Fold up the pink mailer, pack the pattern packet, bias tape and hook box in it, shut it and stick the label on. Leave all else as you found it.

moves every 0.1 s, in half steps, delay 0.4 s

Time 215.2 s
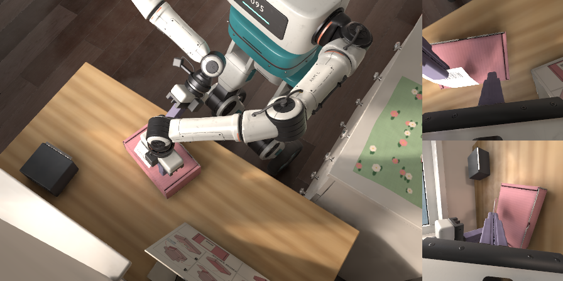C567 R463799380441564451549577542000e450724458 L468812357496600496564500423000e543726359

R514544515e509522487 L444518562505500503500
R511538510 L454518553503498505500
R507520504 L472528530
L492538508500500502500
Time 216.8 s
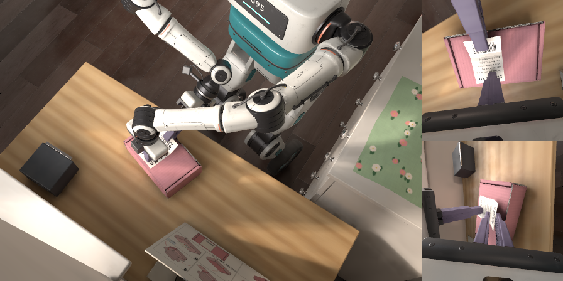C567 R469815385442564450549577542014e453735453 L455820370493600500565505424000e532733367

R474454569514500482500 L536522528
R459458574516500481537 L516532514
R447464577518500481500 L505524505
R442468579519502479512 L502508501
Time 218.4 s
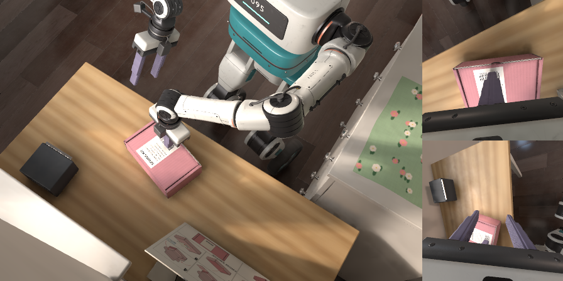C567 R451793424468591473569542559070e433717505 L470820382492600500565505424000e541724361

R500500500 L556450430491500504500
L568452419489500505540e588460465
L573452415489500505540e595464470
L570454418491500504536e597472475
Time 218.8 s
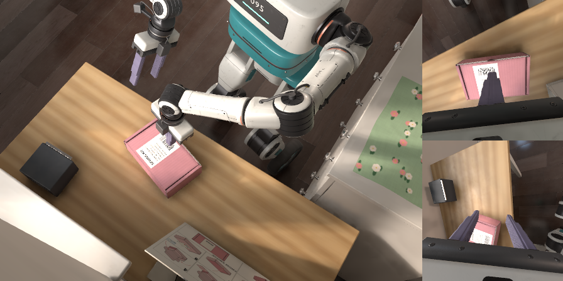C567 R451793424468591473569542559070e433718505 L473809378491600499565505424000e546718359

L560462429491498504500
L546470445493498504500
L526482471496500501500
L508494492
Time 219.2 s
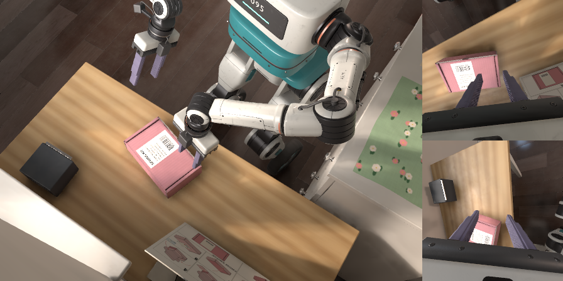C567 R451793424468591473569542559070e433718505 L488798360486599491565502424063e565710351

hold
hold
hold
hold
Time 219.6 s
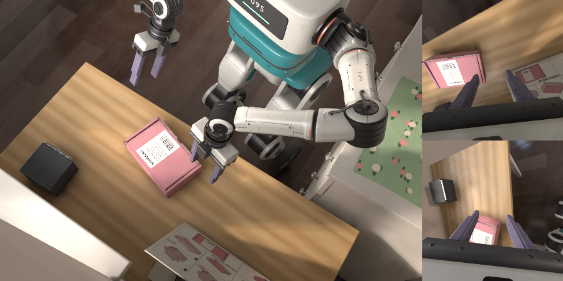C567 R451793424468591473569542559070e433718505 L497792351484598487565501424070e580708348

hold
hold
hold
L500502500
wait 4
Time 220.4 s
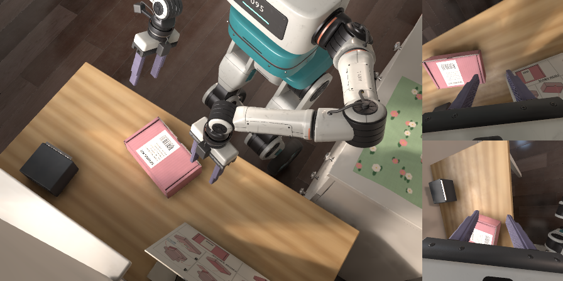C567 R451793424468591473569542559070e433718505 L497792351484598487565500424070e579708348

hold
hold
hold
hold
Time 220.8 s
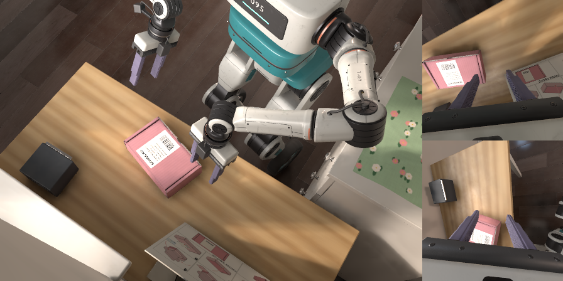C567 R451793424468591473569542559070e433718505 L497793351484598487565500424070e579708348

hold
hold
hold
hold
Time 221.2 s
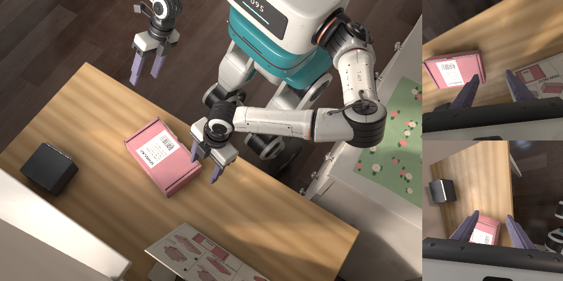C567 R451793424468591473569542559070e433718505 L497792351484598487565500424070e579708348

done
